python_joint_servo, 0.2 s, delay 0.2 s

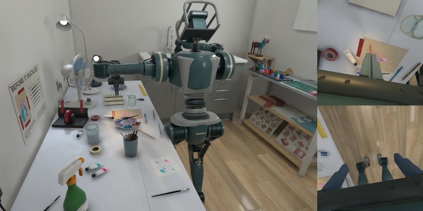R joints 98 20 -85 87 -83 98 -113, 478 -52 266, 0 0 -100, 0 -100 0, 110. L joints 89 97 -97 116 89 -87 21, 301 456 135, -9 -1 -100, 2 -100 1, 1. Torso joints 350. Base. Camera -1113 500 685, 88 -22 -42, -23 -97 3
right.servo_j([1.715, 0.354, -1.485, 1.511, -1.443, 1.713, -1.969])
right.gripper.move(0.110)
left.servo_j([1.545, 1.686, -1.689, 2.026, 1.549, -1.526, 0.360])
left.gripper.move(0.001)
torso.move(0.350)
base.move(0.000, 0.000, 0.000)

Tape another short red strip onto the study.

right.servo_j([1.715, 0.354, -1.485, 1.509, -1.443, 1.713, -1.971])
left.servo_j([1.527, 1.614, -1.698, 1.994, 1.544, -1.517, 0.338])
left.gripper.move(0.000)
